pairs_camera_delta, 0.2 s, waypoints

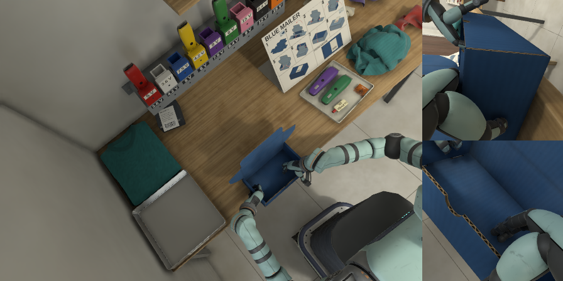R 346 150 1220, 23 63 74, -72 -41 56, 80, tips 13 -9 104, 18 84 105, 5 83 103. L 173 213 1223, -11 -19 97, -72 69 5, 4, tips 12 -33 102, 19 -49 103, 4 -51 103. Base. Camera 1268, -19 -34 -92

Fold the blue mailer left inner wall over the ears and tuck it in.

R: position x=+3 y=+4 z=+6 rotation rx=-1.3 ry=+1.4 rz=-0.3 grip=-1 thumb thumb_x=+0 thumb_y=+2 thumb_z=+1 index index_x=+0 index_y=+0 index_z=+0 middle middle_x=-1 middle_y=+1 middle_z=+2 | L: position x=+0 y=-3 z=-5 rotation rx=+0.1 ry=+0.1 rz=+0.1 grip=-4 thumb thumb_x=+2 thumb_y=-24 thumb_z=-12 index index_x=-1 index_y=+15 index_z=-6 middle middle_x=+1 middle_y=+9 middle_z=-2 | base forward=+0 left=+0 turn_left=+0.0
